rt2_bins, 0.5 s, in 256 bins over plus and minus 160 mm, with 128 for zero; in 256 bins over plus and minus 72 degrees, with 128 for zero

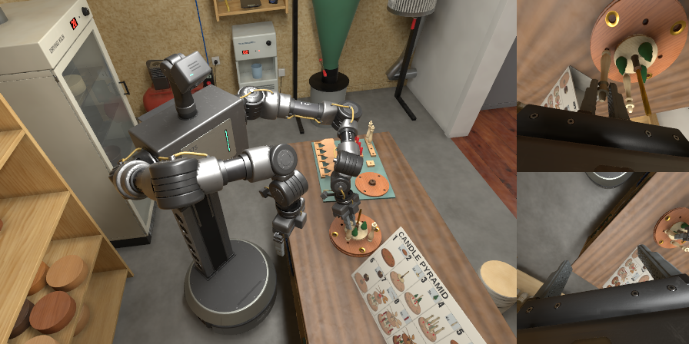R 521 -45 421, 0 0 -100, -26 97 0, 110. L 551 287 150, 35 -2 -94, 5 100 0, 18. Base. Camera 867 -446 1219, -53 47 -71, 72 69 -8

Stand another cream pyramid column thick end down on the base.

0 128 128 128 128 128 128 0 131 128 123 128 129 130 254 128 128 128
